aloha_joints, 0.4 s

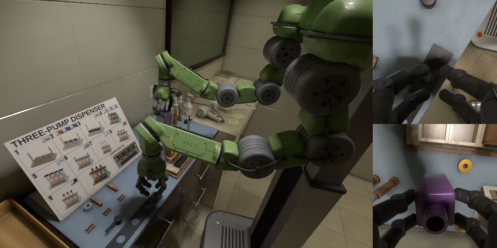R joints -8 4 62 53 106 160 35, 551 -145 194, 4 -5 -100, 16 99 -4, 44, tips 18 -29 146, 18 30 146, -18 30 146, -18 -29 146. L joints 5 -27 77 53 47 -129 53, 463 230 84, 0 -1 -100, -98 -19 0, 12, tips 18 14 146, 18 -14 147, -18 -14 146, -18 14 147. Torso joints 767. Base. Camera 287 656 650, 15 -84 -52, -97 -22 8
[0.090, -0.468, 1.337, 0.932, 0.820, -2.258, 0.918, 0.10, 0.018, 0.014, 0.146, 0.018, -0.014, 0.147, -0.018, -0.014, 0.146, -0.018, 0.014, 0.147, -0.141, 0.061, 1.091, 0.926, 1.846, 2.795, 0.605, 0.35, 0.018, -0.029, 0.146, 0.018, 0.030, 0.146, -0.018, 0.030, 0.146, -0.018, -0.029, 0.146, 0.767, 0.000, 0.000, 0.000]

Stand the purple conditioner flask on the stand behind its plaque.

[0.090, -0.468, 1.336, 0.933, 0.819, -2.257, 0.917, 0.10, 0.018, 0.014, 0.146, 0.018, -0.015, 0.147, -0.018, -0.014, 0.146, -0.018, 0.013, 0.147, -0.227, -0.170, 1.384, 0.851, 1.842, 2.776, 0.200, 0.23, 0.018, -0.006, 0.139, 0.018, -0.003, 0.134, -0.018, -0.002, 0.133, -0.018, 0.002, 0.134, 0.767, 0.000, 0.000, 0.000]
